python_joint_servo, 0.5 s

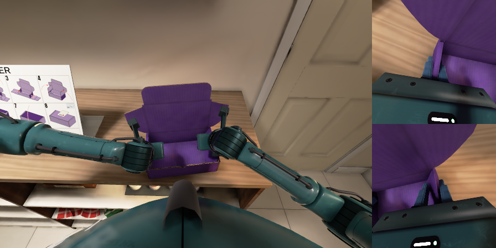R joints 27 27 -52 117 8 -84 53, 466 -86 48, 63 9 -77, 11 -99 -3, 26. L joints 74 35 -111 119 24 -81 107, 442 124 28, 62 8 -78, 11 -99 -1, 9. Torso joints 458. Base. Head -1 48. Camera 108 -1 524, 67 -1 -74, -1 -100 0
right.servo_j([0.466, 0.464, -0.914, 2.046, 0.143, -1.469, 0.920])
right.gripper.move(0.026)
left.servo_j([1.295, 0.606, -1.937, 2.083, 0.421, -1.410, 1.870])
left.gripper.move(0.009)
torso.move(0.458)
base.move(0.000, 0.000, 0.000)
head.move(-0.014, 0.833)

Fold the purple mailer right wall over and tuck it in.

right.servo_j([0.461, 0.464, -0.924, 2.045, 0.106, -1.487, 0.929])
right.gripper.move(0.000)
left.servo_j([1.288, 0.602, -1.948, 2.077, 0.390, -1.418, 1.880])
left.gripper.move(0.000)
head.move(-0.016, 0.833)
